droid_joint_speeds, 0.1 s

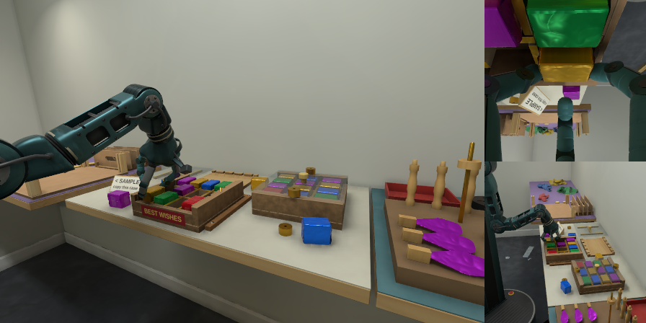R joints -29 0 118 14 -87 -150, 311 245 79, -35 39 -85, -93 -26 27, 47, tips 0 -35 152, 33 19 152, -19 11 149. Torso joints 708. Base. Camera 356 -403 261, 33 92 -21, 94 -34 -4

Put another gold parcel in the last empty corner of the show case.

[0.00, -0.03, -0.09, 0.00, 0.11, -0.03, 0.78, 0.000, 0.000, 0.000, 0.000, 0.000, 0.000, 0.000, 0.000, 0.000, 0.000, 0.000, 0.000, 0.00]
